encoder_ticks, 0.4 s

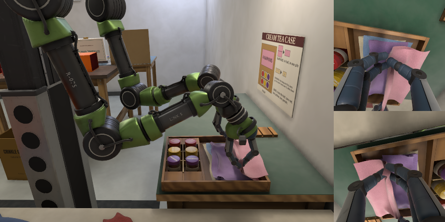R joints -14 7 105 -12 -74 -163, 558 -128 72, 0 -1 -100, -100 7 0, 0, tips 0 -11 143, 12 0 145, -12 2 145. L joints -21 9 104 -17 -77 -155, 549 72 76, 0 -1 -100, 100 9 0, 0, tips 0 3 142, 12 -11 144, -12 -4 146. Torso joints 670. Base. Camera 403 -759 487, -9 93 -35, 100 8 -5
1889,2133,3247,1907,1202,190,0,0,-11,143,12,0,145,-12,2,145,1806,2150,3234,1855,1175,287,0,0,3,142,12,-11,144,-12,-4,146,670,0,0,2048

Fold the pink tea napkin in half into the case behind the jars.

1879,2084,3278,1901,1218,203,0,0,6,135,12,-14,138,-12,-12,138,1789,2101,3261,1843,1190,309,0,0,-10,134,12,-4,140,-12,12,138,670,0,0,2048
